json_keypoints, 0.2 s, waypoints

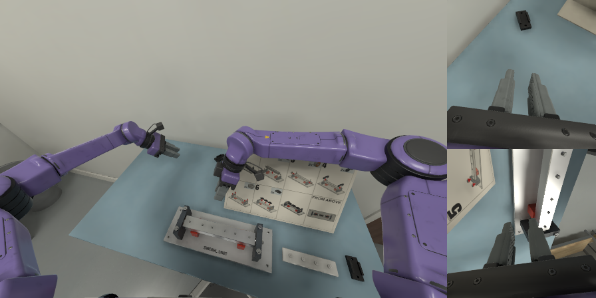R 386 19 1010, -24 33 -91, -96 2 26, 24. L 611 229 973, 20 -66 -72, -97 -21 -8, 24. Base. Camera 131 1 1481, 71 1 -71, 1 -100 0
{"right": {"points": [414.9, -21.3, 1119.1, 407.1, 18.5, 1004.0, 364.7, 19.3, 1015.6]}, "left": {"points": [586.0, 308.1, 1059.6, 589.2, 224.0, 971.3, 631.9, 233.3, 974.9]}, "base": [0.0, 0.0, 0.000]}

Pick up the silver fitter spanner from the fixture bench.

{"right": {"points": [415.0, -21.0, 1119.1, 407.2, 18.7, 1004.0, 364.9, 19.5, 1015.5]}, "left": {"points": [586.1, 308.4, 1059.5, 589.3, 224.3, 971.2, 632.1, 233.6, 974.8]}, "base": [-0.3, 0.0, -0.127]}
